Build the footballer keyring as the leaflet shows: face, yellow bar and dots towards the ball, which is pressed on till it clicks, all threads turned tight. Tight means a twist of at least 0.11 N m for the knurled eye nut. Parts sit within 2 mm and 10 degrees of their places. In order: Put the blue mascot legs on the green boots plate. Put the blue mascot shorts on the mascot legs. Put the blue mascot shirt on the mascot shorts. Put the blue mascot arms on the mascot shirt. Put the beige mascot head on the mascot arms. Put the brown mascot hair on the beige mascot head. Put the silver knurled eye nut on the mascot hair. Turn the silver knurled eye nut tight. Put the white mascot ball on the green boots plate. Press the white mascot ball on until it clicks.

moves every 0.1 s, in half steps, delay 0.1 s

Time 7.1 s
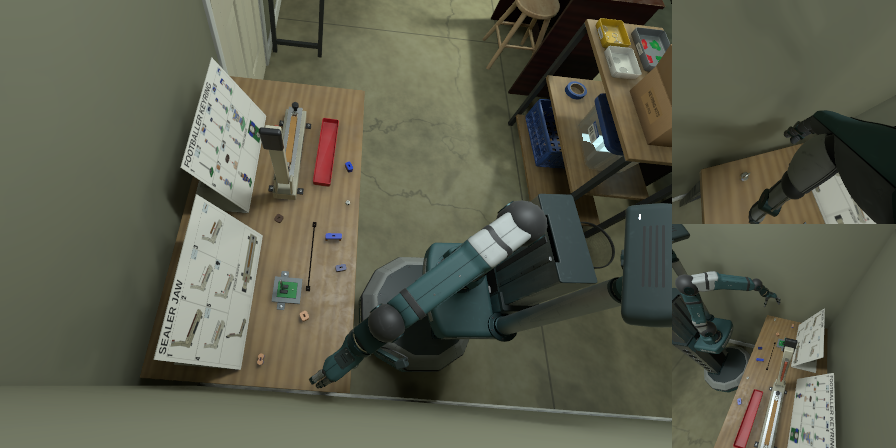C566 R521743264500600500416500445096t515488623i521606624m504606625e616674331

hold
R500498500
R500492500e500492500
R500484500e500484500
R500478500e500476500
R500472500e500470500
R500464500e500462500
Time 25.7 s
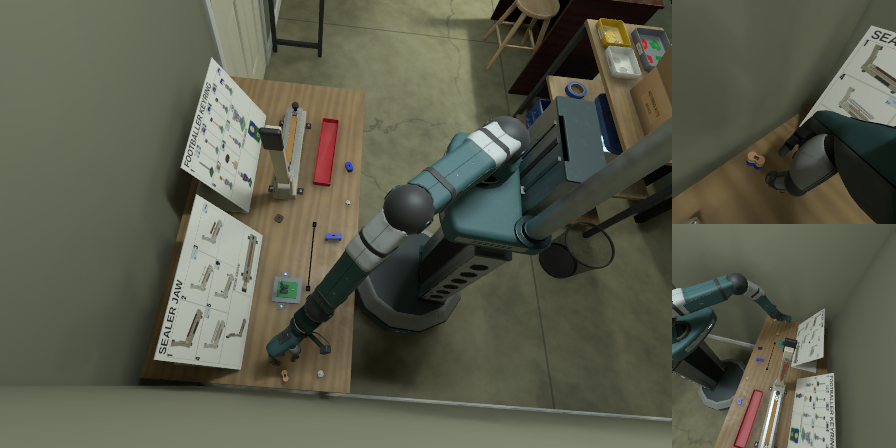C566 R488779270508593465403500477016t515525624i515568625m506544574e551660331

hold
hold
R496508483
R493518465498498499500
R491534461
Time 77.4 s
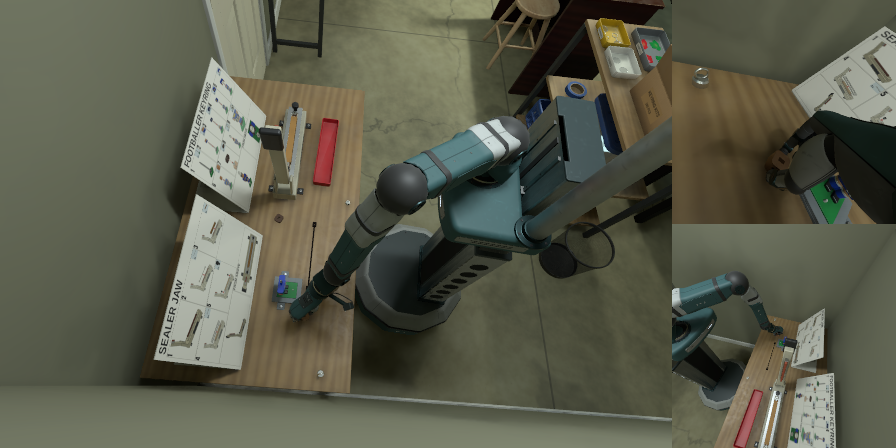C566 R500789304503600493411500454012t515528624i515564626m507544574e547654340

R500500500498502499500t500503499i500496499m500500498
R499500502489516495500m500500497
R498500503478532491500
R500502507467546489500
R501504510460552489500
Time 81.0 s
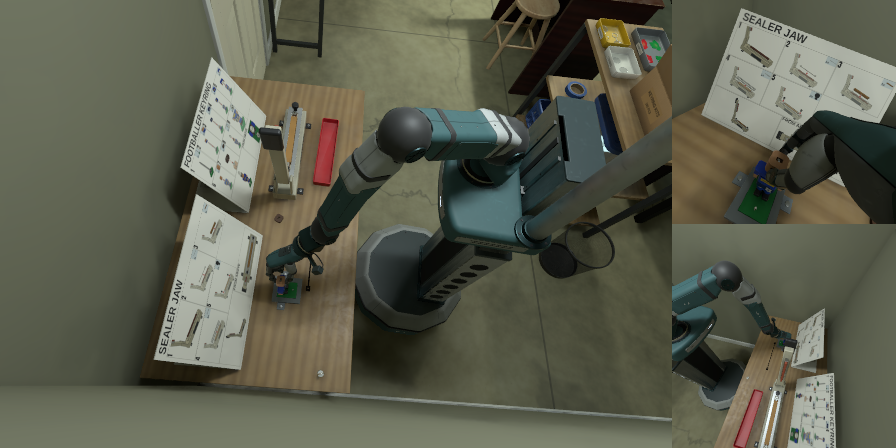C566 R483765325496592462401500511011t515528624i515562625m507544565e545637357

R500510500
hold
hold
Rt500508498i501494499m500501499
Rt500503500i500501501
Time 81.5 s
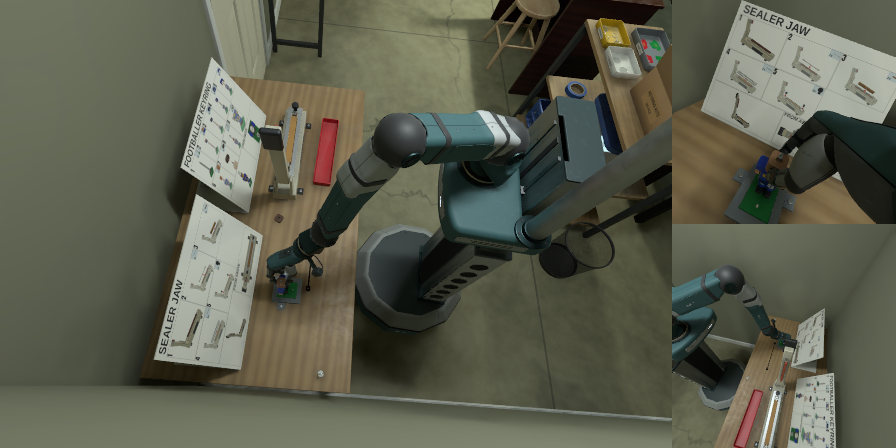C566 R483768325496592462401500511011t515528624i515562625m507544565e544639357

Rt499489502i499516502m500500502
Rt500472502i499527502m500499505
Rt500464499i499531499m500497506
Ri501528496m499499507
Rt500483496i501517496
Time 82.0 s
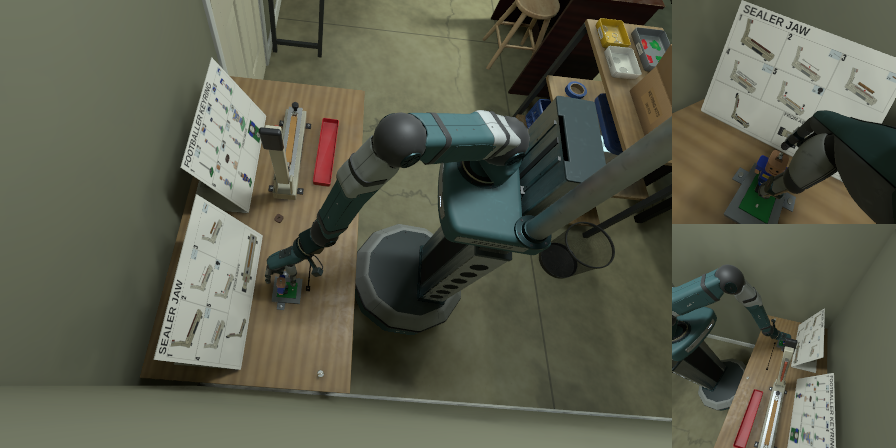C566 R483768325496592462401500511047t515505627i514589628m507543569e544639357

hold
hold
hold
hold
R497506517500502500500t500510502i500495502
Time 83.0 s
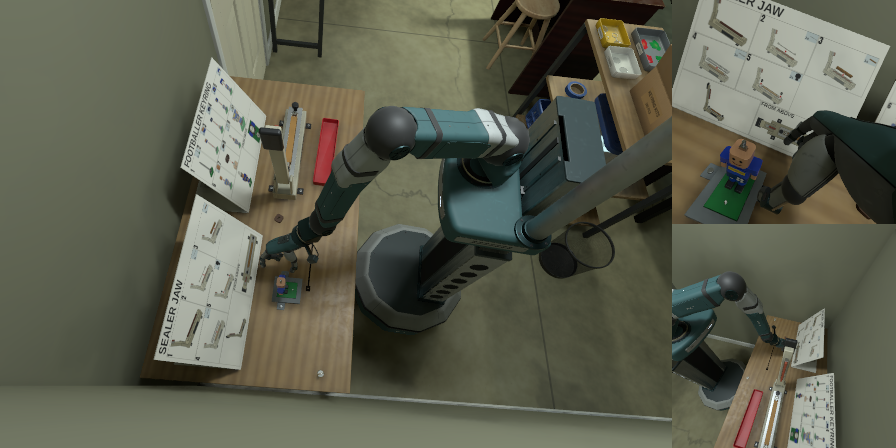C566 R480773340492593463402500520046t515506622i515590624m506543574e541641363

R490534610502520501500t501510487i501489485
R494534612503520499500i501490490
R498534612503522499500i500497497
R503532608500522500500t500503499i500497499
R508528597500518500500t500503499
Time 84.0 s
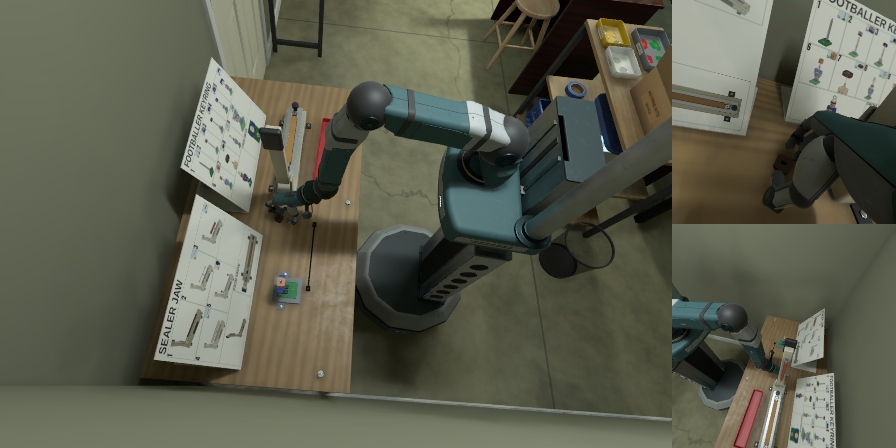C566 R480787384482593468413500549024t516520606i516573608m506543574e534653389

hold
R499500502500500500500i500501500
R499504502
R490518505500502500500t499500500
R481532512t500506500i501494500
R482536510500502500500i500498500
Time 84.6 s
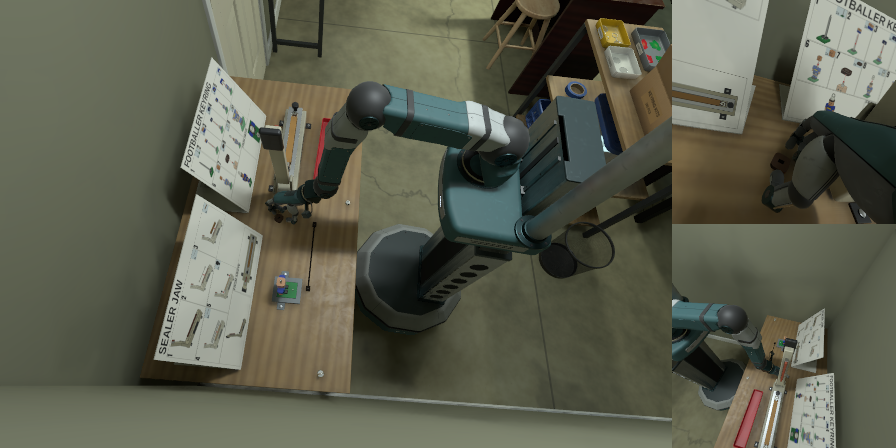C566 R479788385482593468413500549024t517520606i517574608m506543574e534655390

R491532506t500503499i500497499m500500499
R498518503t501507500i501495500m500500501
R499506502i501495500
Rt500501501
Rt499496500i499500500
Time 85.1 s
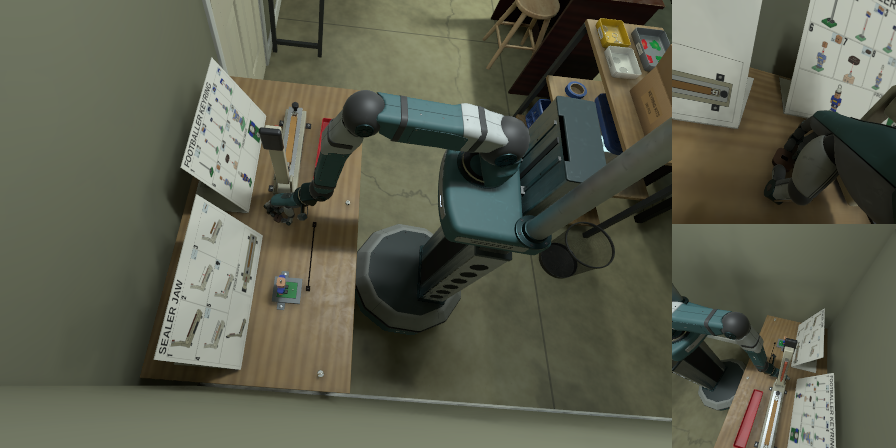C566 R477794386482593468413500550012t518528606i518567608m506543574e533661390

Rt499498499i500498499m500500498
Rm501500497
R502500501t499501500i500497499
R503482499m500500497
R500460496m500500497
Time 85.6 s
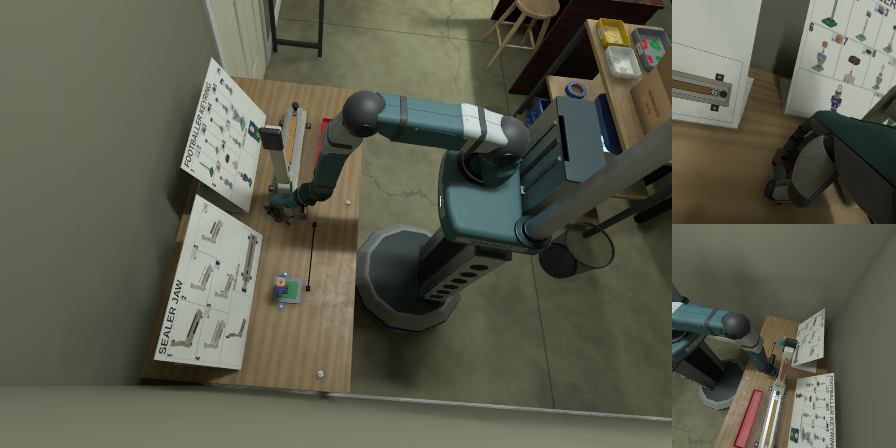C566 R477794386481593468413500550013t518527605i518565607m507543572e533661390

R497434482500498500500t500501500i500498500m500500497
R496420465500494500500
R494420437500488500500m500501499
R495428414500482500500t500502500
R498440397500480500500
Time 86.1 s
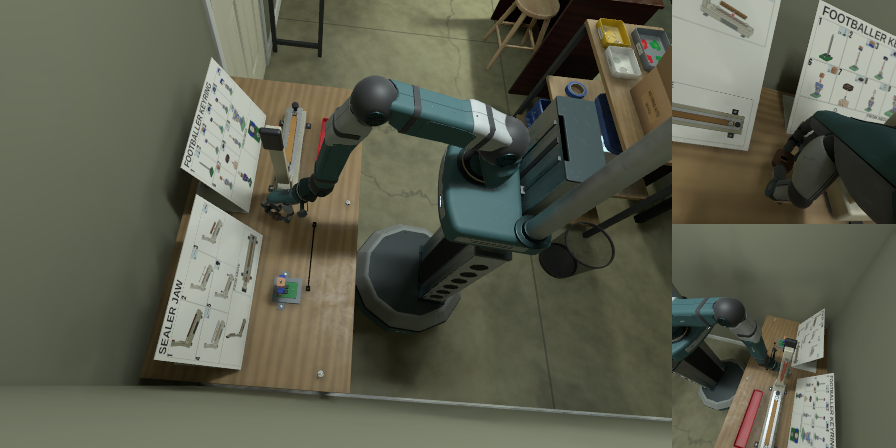C566 R476776377483593467410500544012t517527606i518565607m507544568e538643383

R502452388500478500500
R507462384500478500500t501502499i501497499
R511468382500476500500t501503498i501496499m500500499
R516476380498476499500
R521480383498478499500t500502499i500496499m500500498
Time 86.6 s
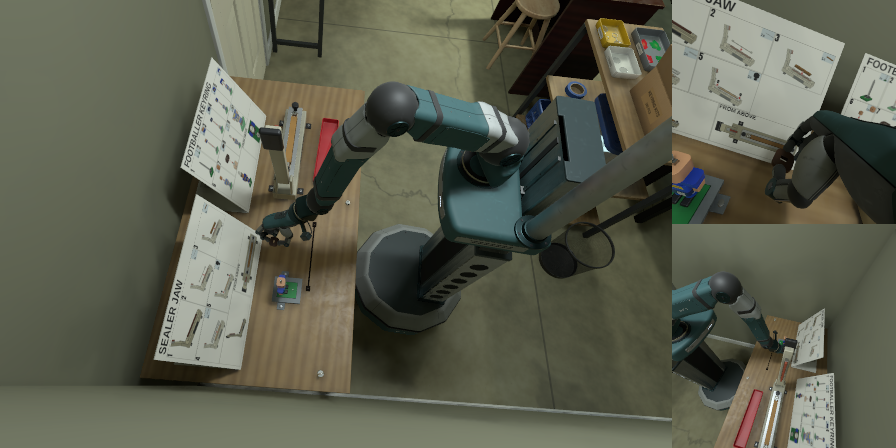C566 R477766351489593465404499527012t518528606i518565608m506544568e542636371

R523486396498480499500
R521490414500482500500
R517494435500486500500
R514496455500492500500
R509498475t500501499i501497499m500500501
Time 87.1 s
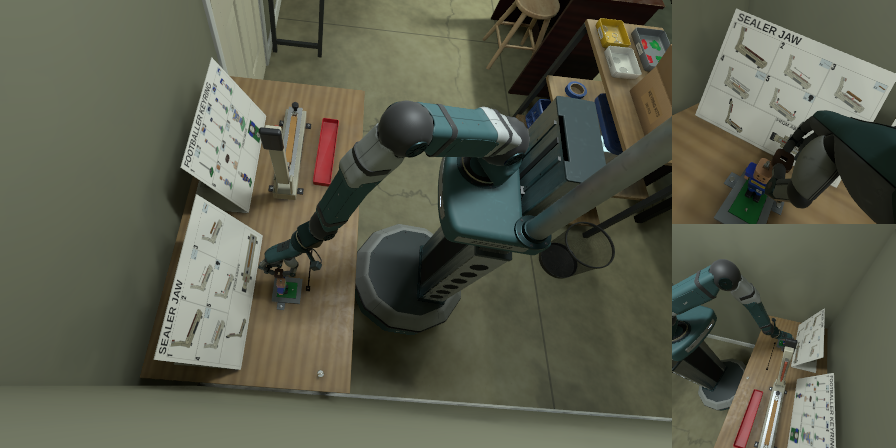C566 R482762326496593463400500510012t518528606i517565608m506544566e547634358

R504498490
R501500498500500500500
Ri500497499m500500501
hold
R500508500
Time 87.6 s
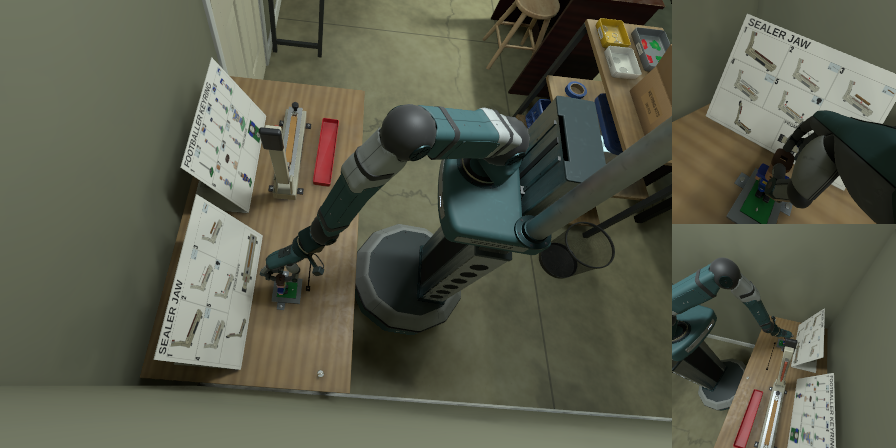C566 R483762324497593463400500508012t518528606i518565608m506544567e547634357

R500516500500498500500
R500520500
R500518500
R499518502500500500500
R499516502
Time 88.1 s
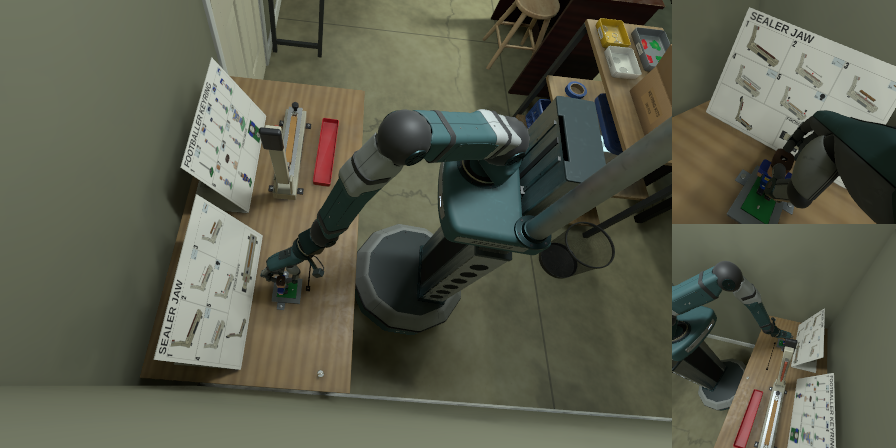C566 R483766324497593463400500508012t518528606i517565608m506544568e545638356

R501510503
R502504501
hold
hold
hold
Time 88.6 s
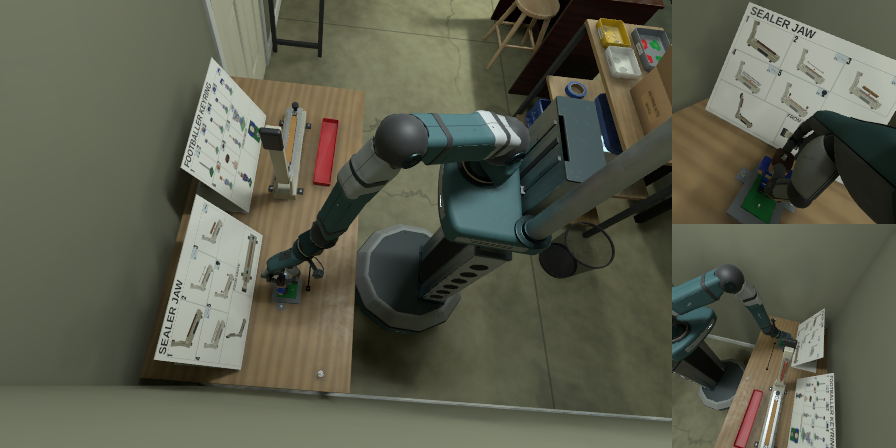C566 R483768324497593464400500508012t518528606i517565608m506544568e545639356

Rt499499504i499501505m500500501
Rt502489513i498514515m500500502
Rt496474518i496531517m500500504
Rt499468514i499536509m500500505
Rt498473506m500500505
Rt500484499
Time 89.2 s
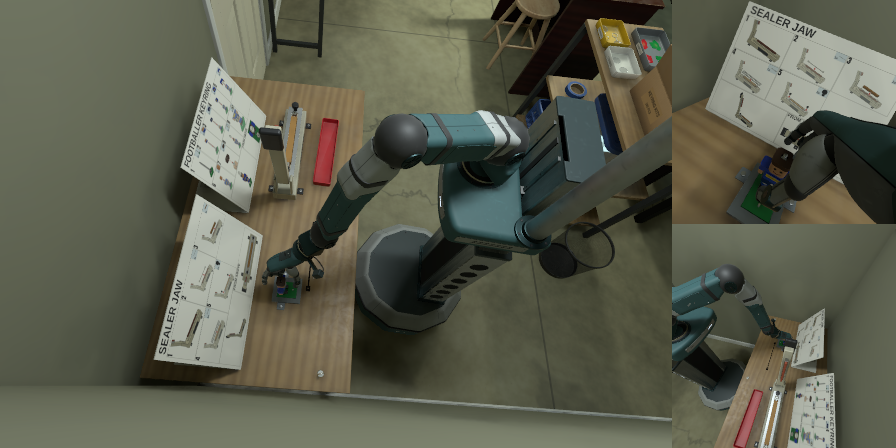C566 R483768324497593464400500508062t517496625i515602625m506544573e545639356

Rt499492498i501504499
hold
Rt499497499
hold
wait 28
R500482500t500504501i500496501
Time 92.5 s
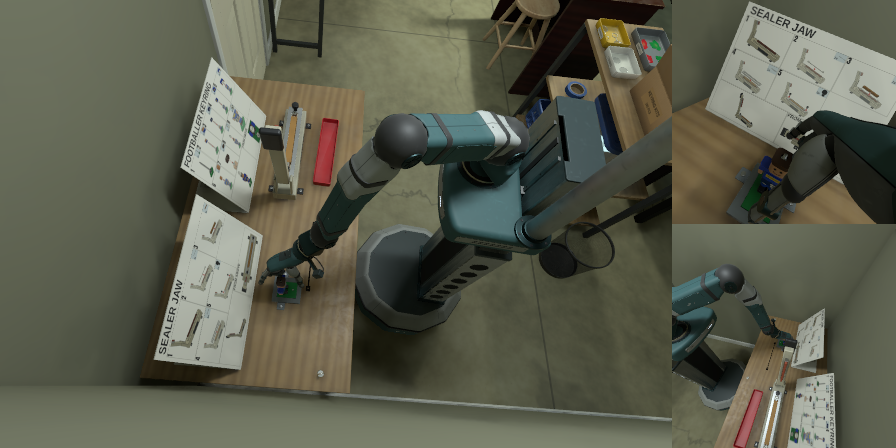C566 R483768324497593464400500508073t516487623i516606624m506544575e545639356

R499466497t500518502i500482502
R504464486500496500500
R509472468503492499500t500514500i500486500
R517488440503484499500t500510500i500489500
R524502416504478500500t499512500i499488500
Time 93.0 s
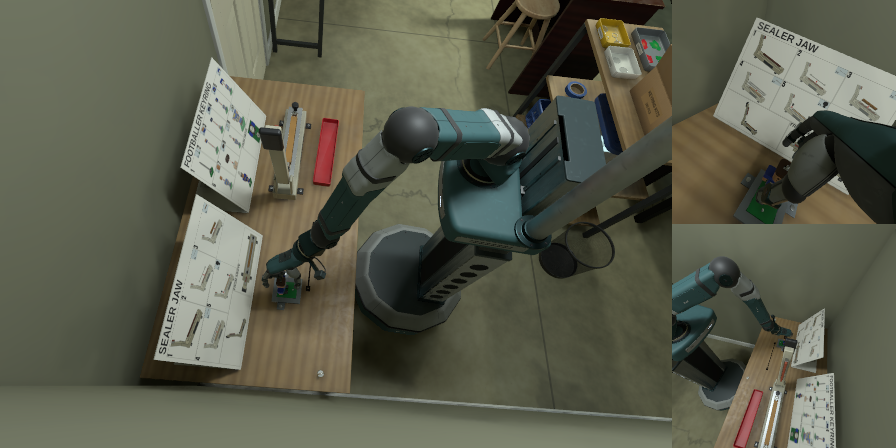C566 R485761317499594465400500502043t516507624i516585625m506544575e548633354

R534516401506474501500t499514500i499487500
R540524395506472501500t500511500i500489500
R545528394506472501500t500508500i500495500
R550530394506472501500t500499500i500497500m500500499
R554534399506472501500t501503499i501493499m500500497
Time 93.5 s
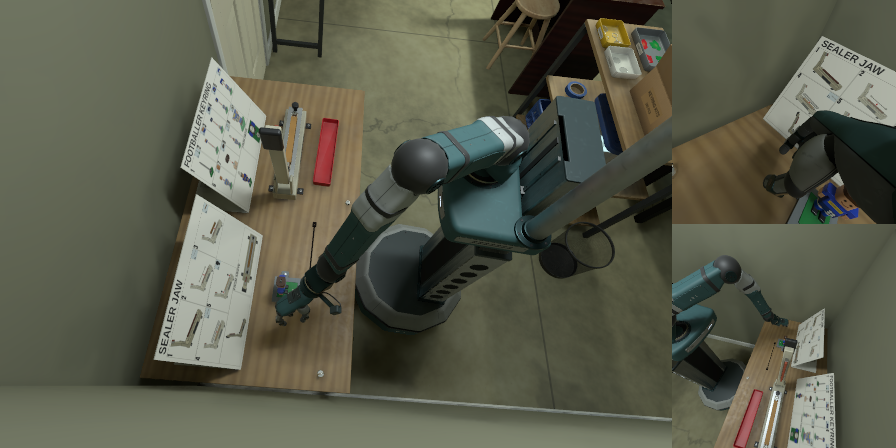C566 R494767293506595470402500479023t515521625i515572625m506544575e552639343

R555536405506472501500t500501500i500498500m500499500
R552532417504478500500t501506499i501495499m500500499
R545526432502482501500t500501500i500503500m500500502
R535520451500488500500
R526514467500492500500
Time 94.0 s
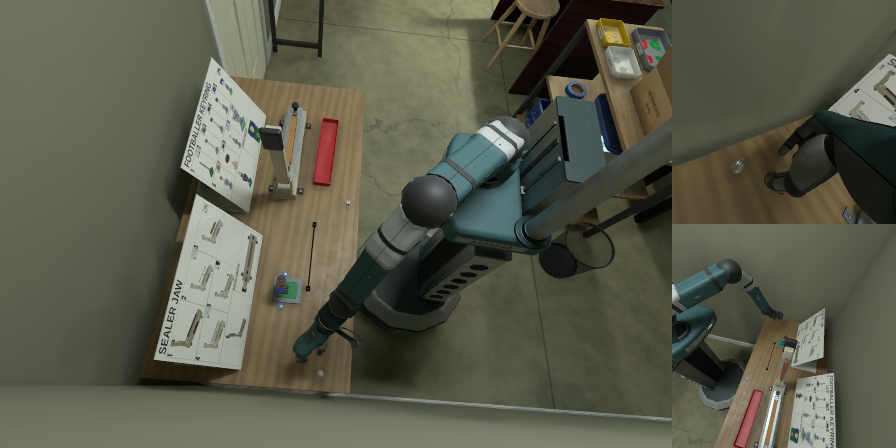C566 R507776271511597477409500459019t516523624i516570625m507544574e558649328

R513506482
hold
hold
hold
R507514485500498500500
R515532472500494500500
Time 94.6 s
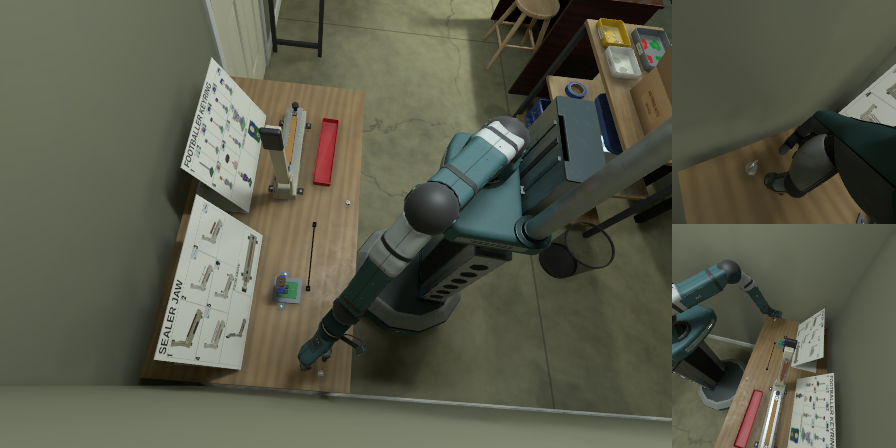C566 R509776269511597477410500457020t515523624i516571625m507544575e559651326

R517548468500494500500
R514554474499496502500t500505500i500496500
R509548486499498502500t500501500i500498500
R503534495t500505499i500496499m500500498
R501518498500500500500t499504500i499496500m499500500
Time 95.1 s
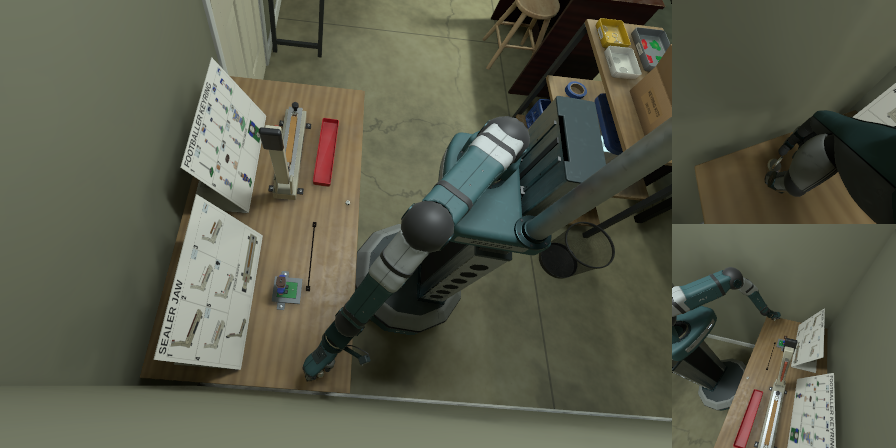C566 R512789262512597477412500453016t516525624i516568625m507544575e559663323

Rt500503500i500492500
Ri500496501m500500501
Rt500503500i500496500
Rt500504500i500497500
hold
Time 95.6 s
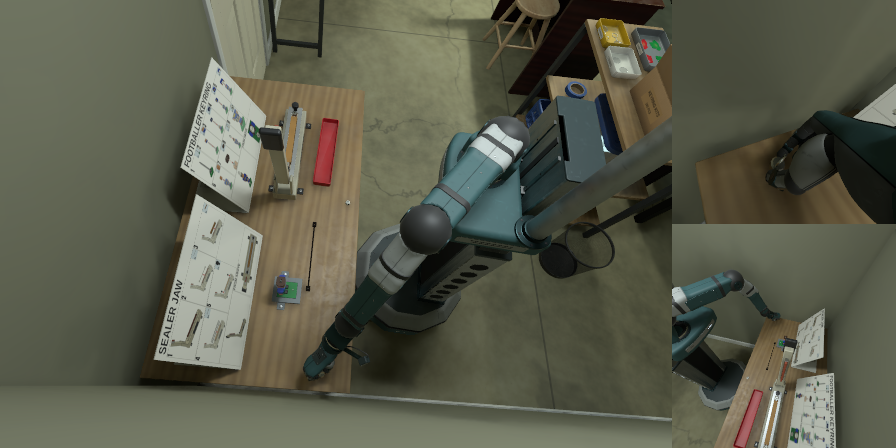C566 R513790262512597477412500453011t515527624i515562625m506544574e559663323

Rt500501500i500499500
Rt500505499i501495499m500500498
Ri501495498m500500497
Rt500507498i501494498
Rm500500497
Ri500496499m500500497
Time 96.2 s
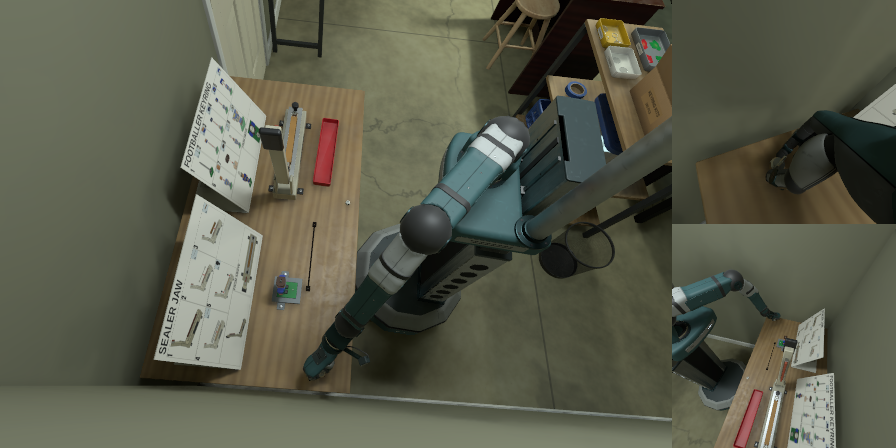C566 R513790262513597477412500453010t515528624i516560625m507544571e559663322

Rm500500497
R499500502m500500497
R499482502
R495456504
R486430519499504502500t500505499i500497499m500500499
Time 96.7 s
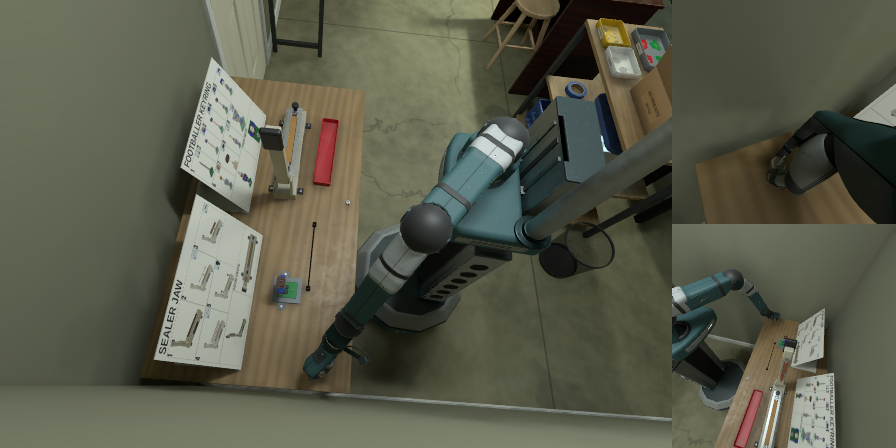C566 R512786263512597477412500453009t515528624i516561625m507544568e559659323

R474416538500508500500
R458418559500512500500
R447430577500516500500i501496499m500500501
R440444592501520498500
R441454602501522498500
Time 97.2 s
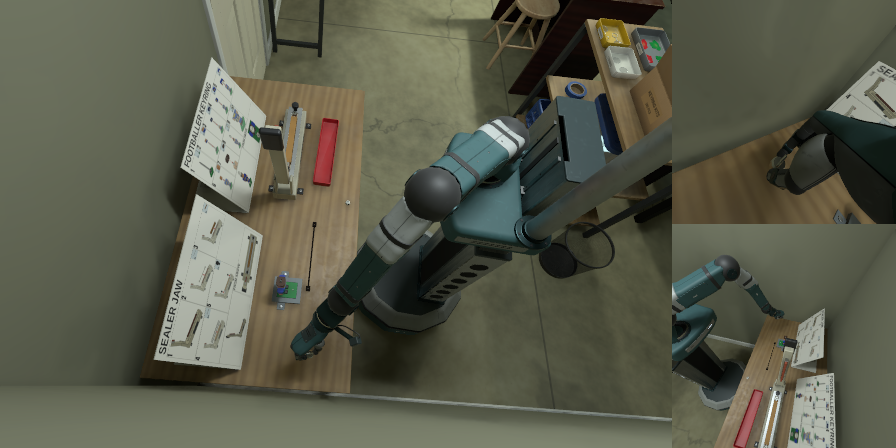C566 R503768277509597475407499463009t515529624i516561625m507544567e557644331

R444462609500522500500t501505500i500495499
R446470612500522500500i500494499m500500499
R449476615501522498500t501505499
R455482616501522498500
R462486609500520500500m500500499
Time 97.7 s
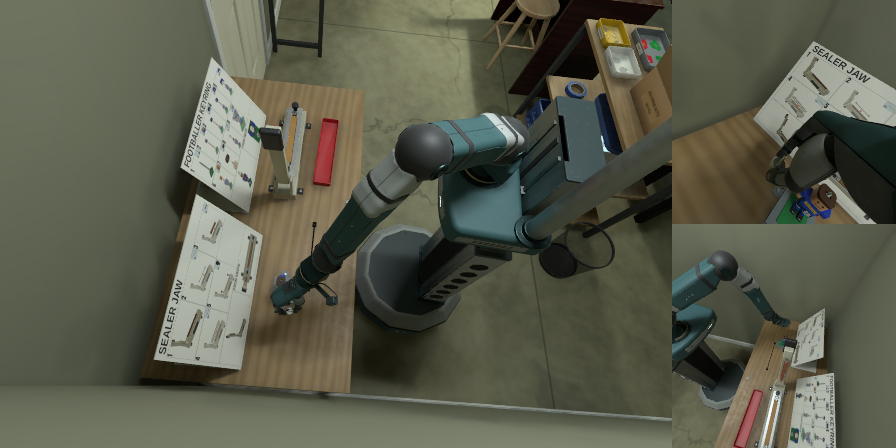C566 R489759305505596474402500483009t515529625i515561626m507544567e552633347

R471490595500518500500
R479494572500514500500
R488498549502508501500i501496499
R493498526502504501500t501504499m500500501
hold
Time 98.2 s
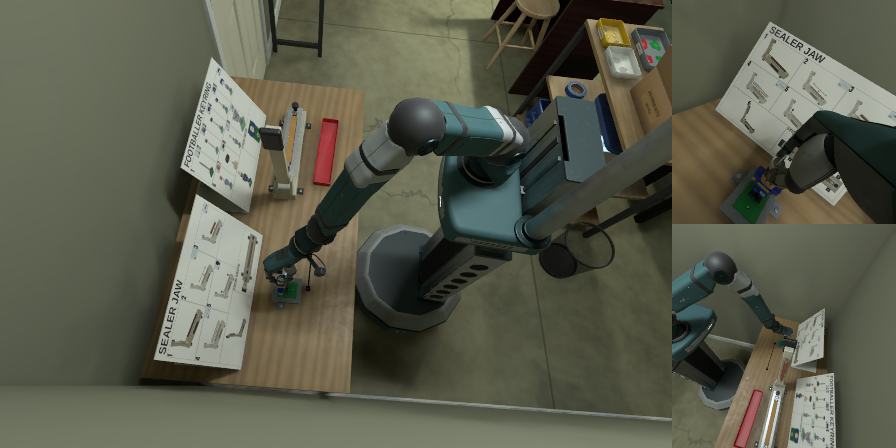C566 R483757324501597474400500495009t515529624i516561626m507544566e549629358

R498500503
hold
hold
hold
R502506501
R502514501503498499500
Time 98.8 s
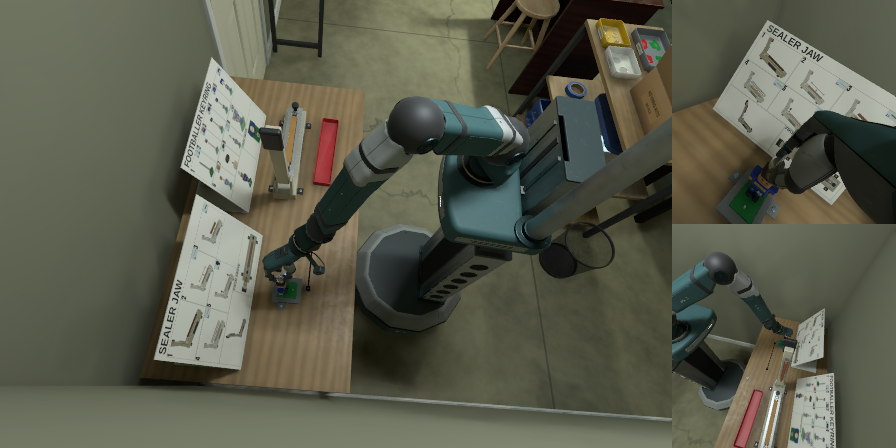C566 R483758324501597474400500496009t516528624i516561626m507544567e549630358

R500516500
R500514500
R500508500
hold
hold
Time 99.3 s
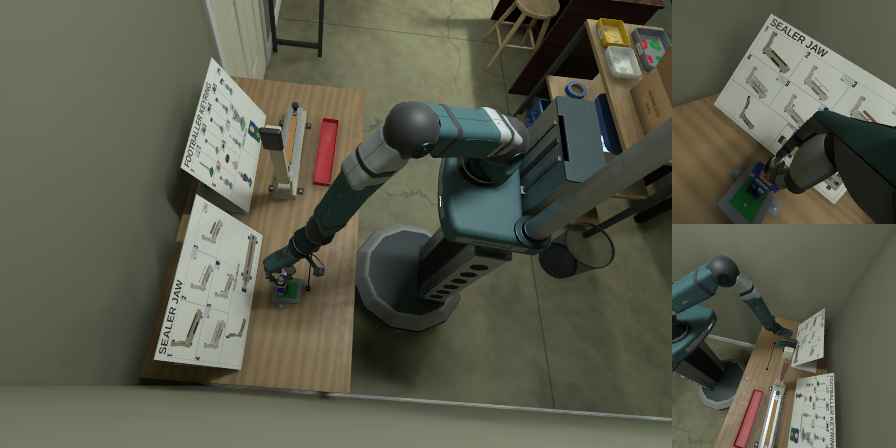C566 R483761324501597475400500495010t516528625i516562626m507544567e548632357

Rt500503500i500497499
Rt500501500i500499500
Rt500499500i500501500
Rt500497500i500503500
Rt500495500i500505500
Rt500491500i500512499m500500502
Rt500495500i500509500m500499504
hold
Ri499501500m499500505
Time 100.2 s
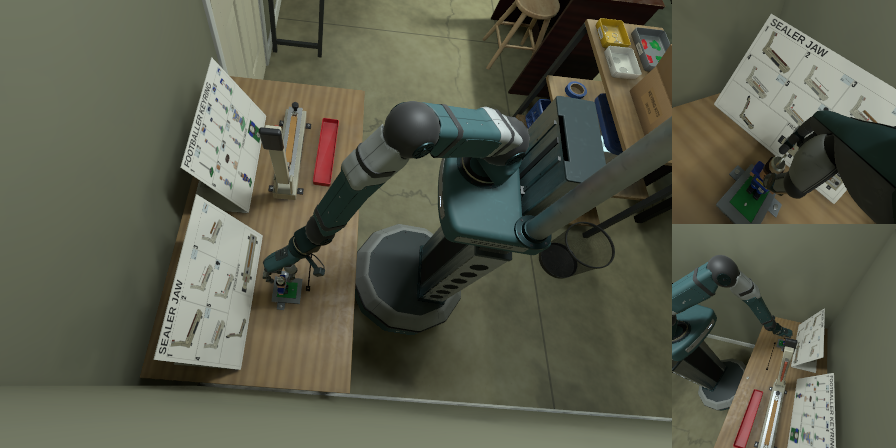C566 R483761324501597475400500495023t516521624i516572625m507543570e548632357

hold
R500498500
R500482500m500500501
R500466500502498501500
R500464500506492501500
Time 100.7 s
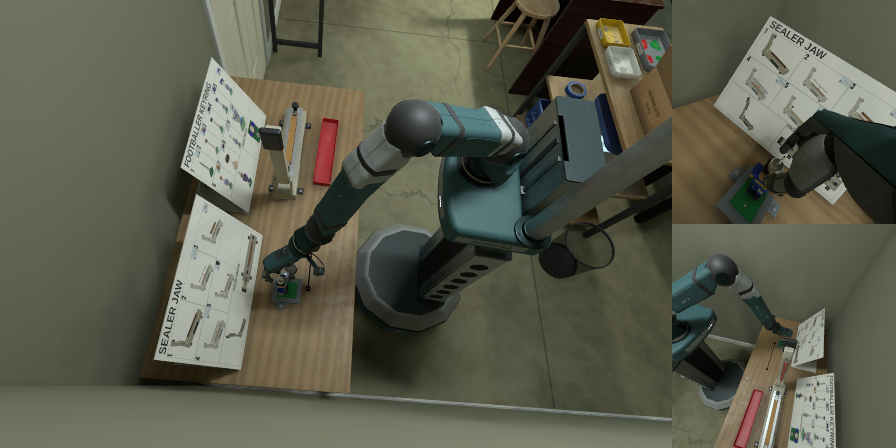C566 R483758324501597475400500494023t516521624i515573625m506543574e548631357

R499472497514484500500
R499476494529464499500
R496476491542442501500
R495478490552426500500
R495480490555418499500
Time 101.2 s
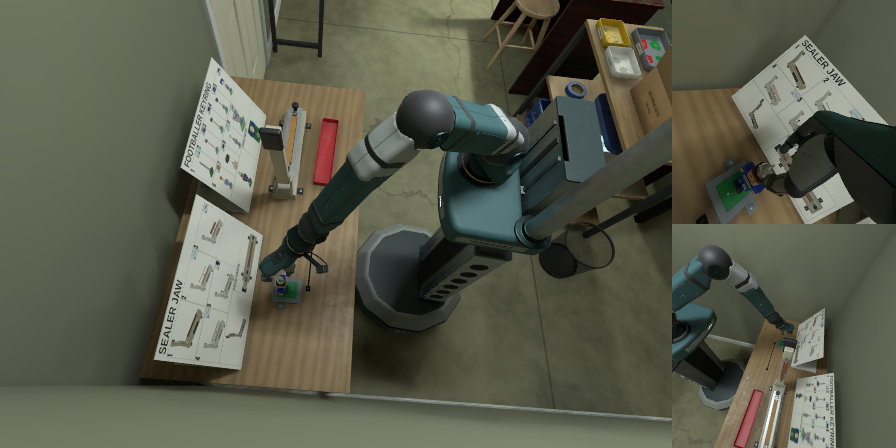C566 R482751324505600507410507456023t516521624i515573625m506543574e552625357

R496482491553412498500
R495484492549410498500
R496488495547408496500
R497490498544406494500
R496490500539406494500
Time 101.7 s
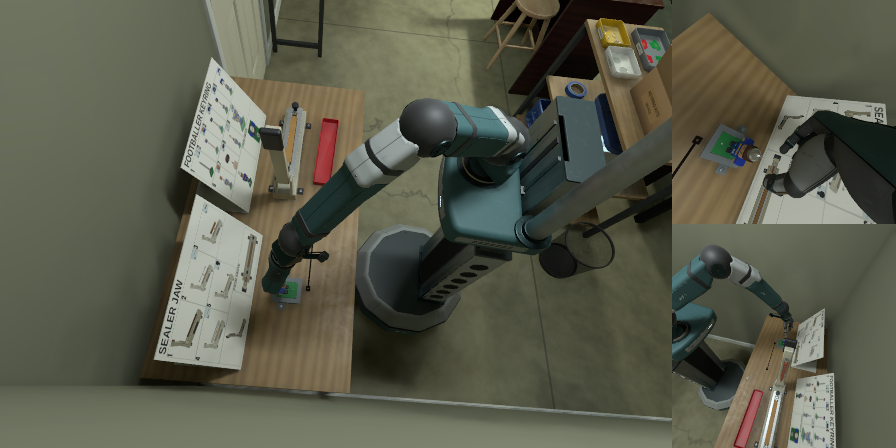C566 R480746324483587546470540413023t516521624i515573625m506543574e552627354

R493490503536406492500
R492492505534404491500
R490492508531402489500
R486490510527402486500
R484492514521404485500
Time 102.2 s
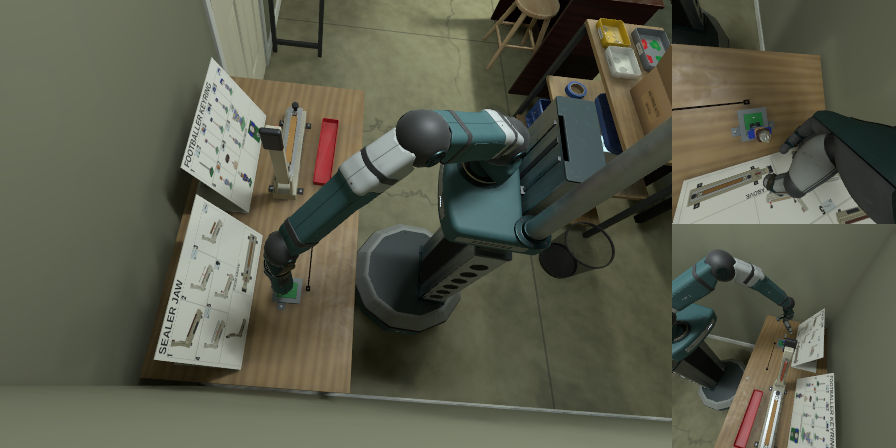C566 R477744325452577542540562432023t516521624i515573625m506543574e551630352

R482494514517416485500
R482494514511432486500
R484496511506454490500
R484496507503474495500
R490498505501488498500
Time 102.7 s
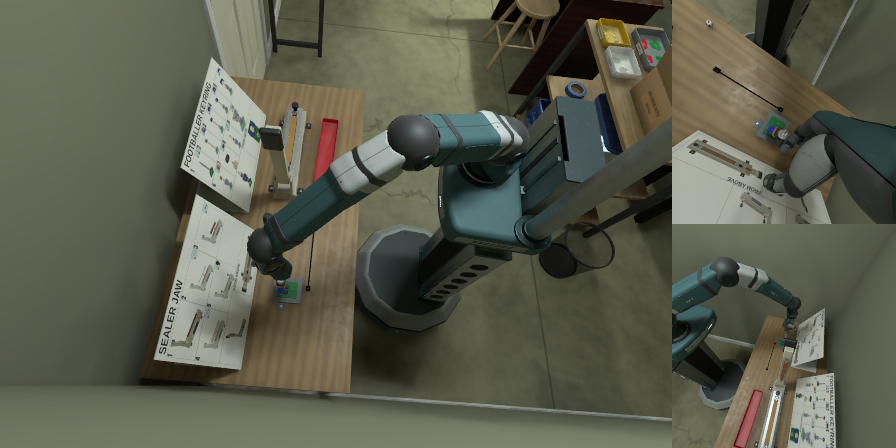C566 R473742327442580517576561477023t516521624i515573625m506543574e548635353

hold
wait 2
Rt504502500i500504500m500500501
Rt528516497i500520499m500500514
Rt548537485i502546490m498529546
Rt548555468i506557480m497582545
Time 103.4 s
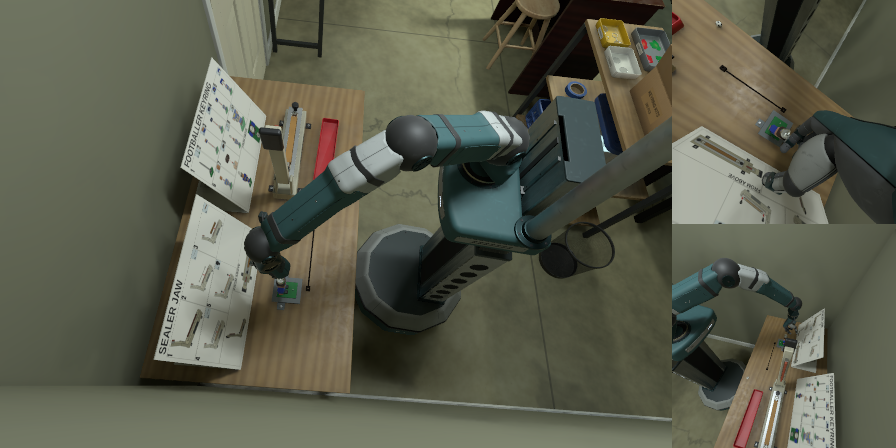C566 R472742328442580515577560480021t531528624i515584625m506542582e547636353

Rt522563456i509548475m499603516
Rt493553460i509527481m501580487
Rt484532477i507511489m501535481
Rt493511491i503500499m500508493
Rt496502500i500482511m500492505
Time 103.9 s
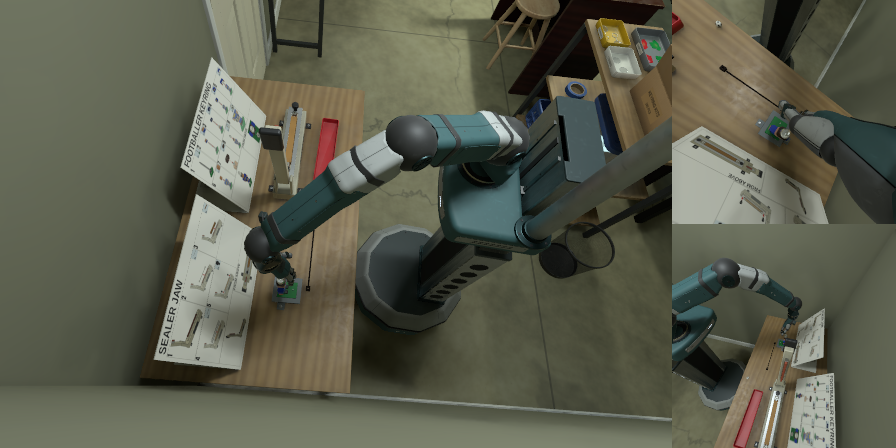C566 R472742328442580515577560480029t561600576i525642599m504646609e547636353

Rt503497503i498460512m500468513
Rt503495505i498450504m500448507
Ri498459493m500449497
Ri499479493m500470493
Rt503497501i500492496
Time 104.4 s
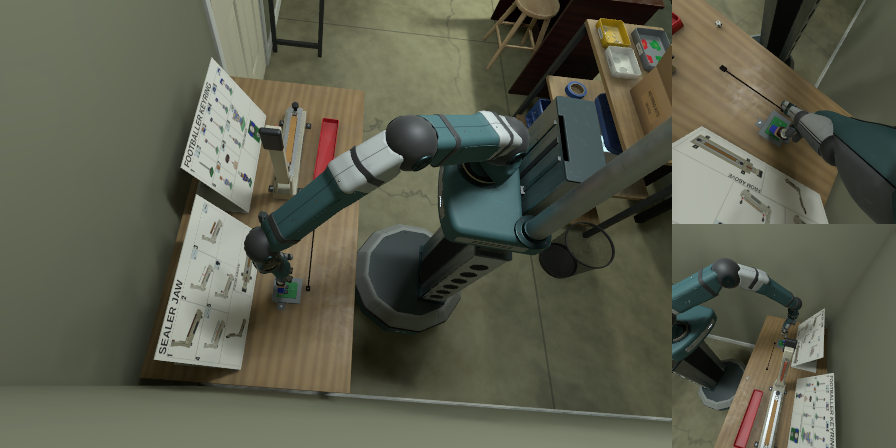C566 R472742328442580515577560480000t562598579i523585608m504591615e547636353

Ri500497498m500496497
hold
R500510500
R501528498
R499540497500498500500
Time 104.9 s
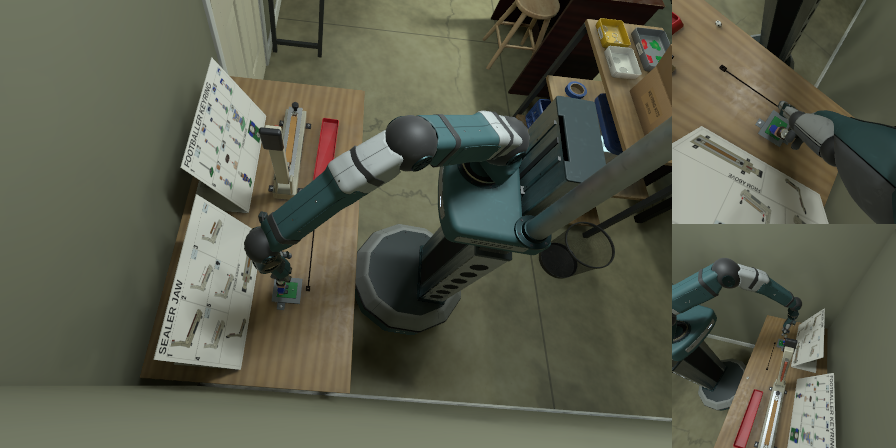C566 R472744328442580515577560480000t564596580i523580605m504584611e547637353

R500542500
R502536501
R502532501
R505522508500526500500
R511510521500572500500
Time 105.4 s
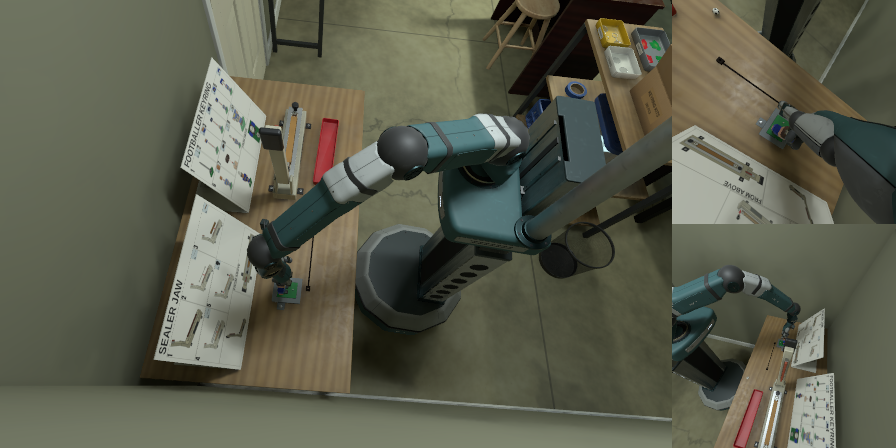C566 R472754328442580516577560479000t564596580i523580605m504584611e545643352

R519502531500604500500
R524502529500616500500m501500501
R531504522500618500500m501500501
R535504515500618500500i500501500
R537502509500618500500
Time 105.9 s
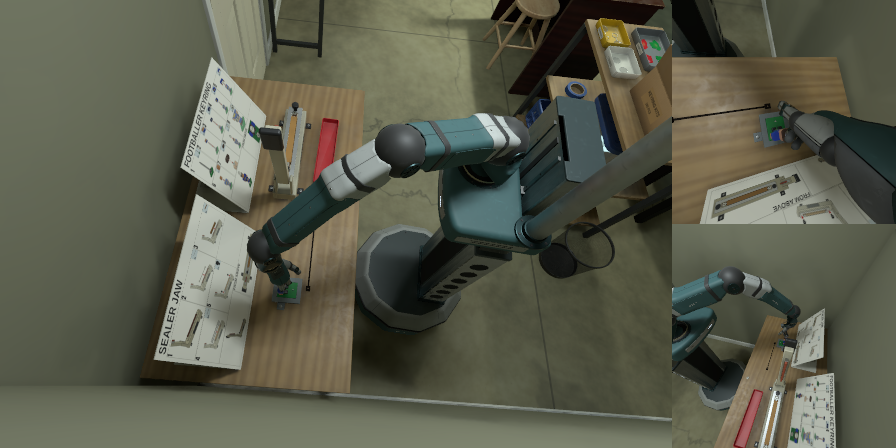C566 R480754335479580556527560425000t564596580i523580605m505583611e544641354

R538502503500616500500m501501501
R536502495501614498500m501501501
R535502486501614498500
R532504480501614498500m501501501
R527504472500614500500
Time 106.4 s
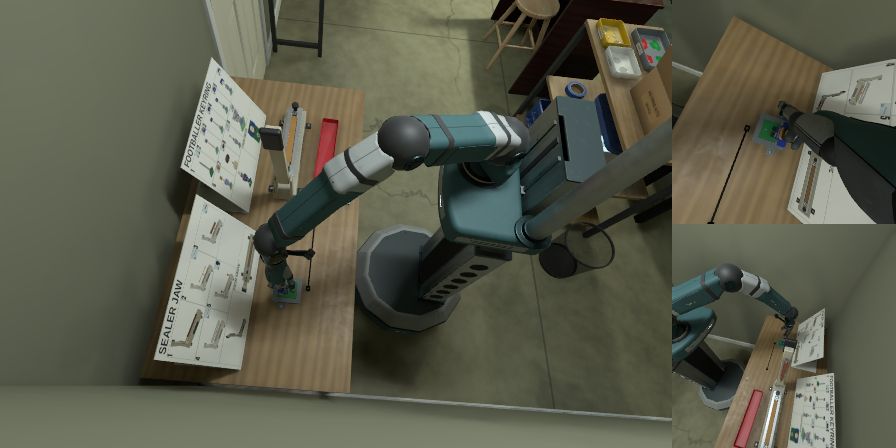C566 R490754334534580549455560434000t564596580i523580605m505584611e545638355

R520504468501612498500i499501501
R514502466501610498500
R506504464501610498500
R499504464501612498500i499500500
R492504464501612498500
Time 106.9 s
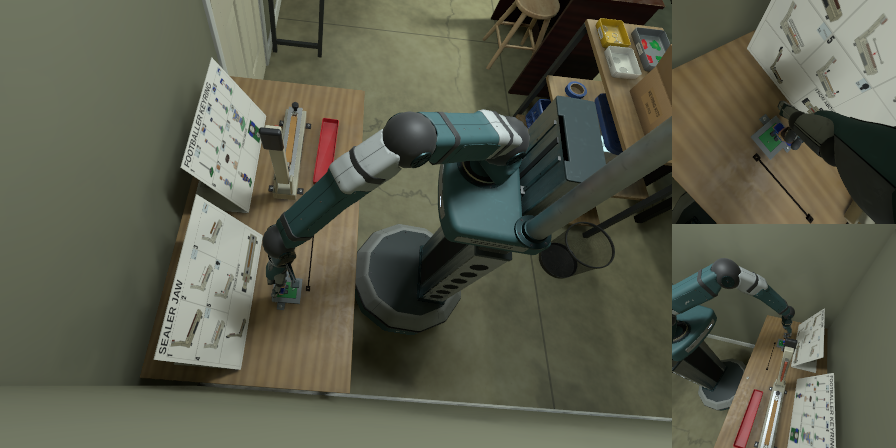C566 R495754322559580490421560512000t564596580i523581606m505584611e547635354

R485504467501610498500
R479504473501610498500i499500499m501502500
R473504476500610500500
R468504483500612500500
R467504489500612500500
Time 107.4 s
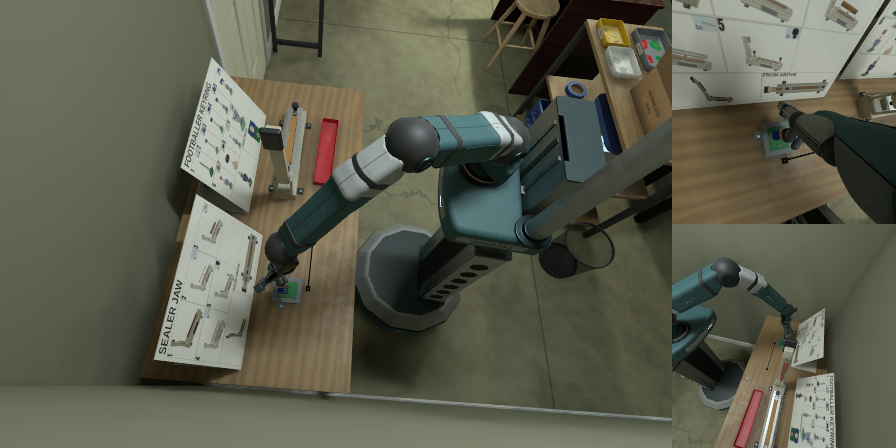C566 R488754313523580444469560574000t564596580i523581605m505584611e548636351

R464504497500612500500
R464504505500614500500
R466504512500616500500i500499500m501501501
R468504520500616500500
R477504518499590502500
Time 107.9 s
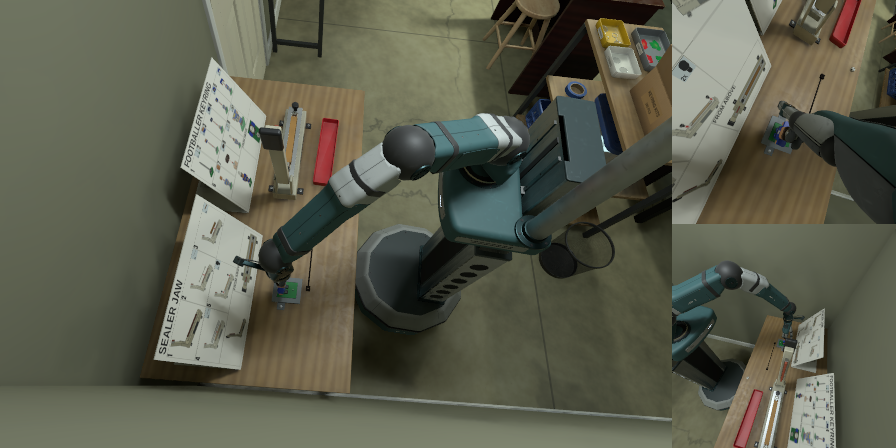C566 R476754315464580452548560564000t564596580i523580605m505584611e546641350

R488504511499546502500m501501500
hold
Ri500501500
R498504499
R500502496499486502500
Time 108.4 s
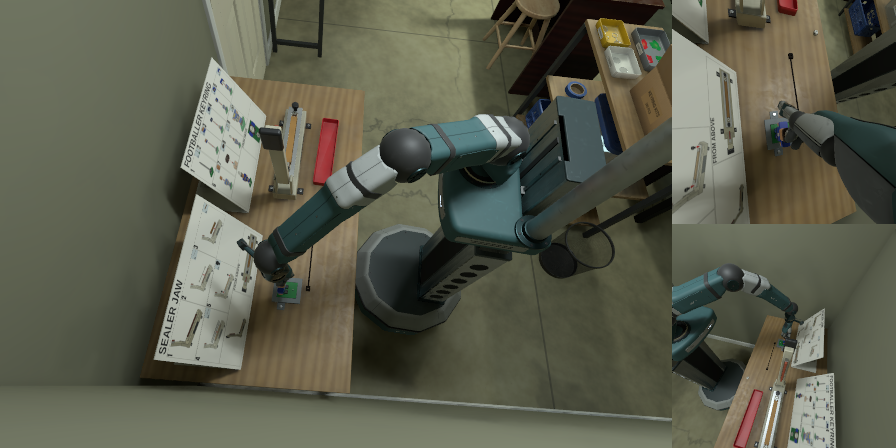C566 R474754318452580465565560547000t564596580i523580605m505584611e546641350

R506496490499462502500
R516484486499434502500m500501501
R525468483499406502500
R533464485500390500500
R538476488500386500500m500499500
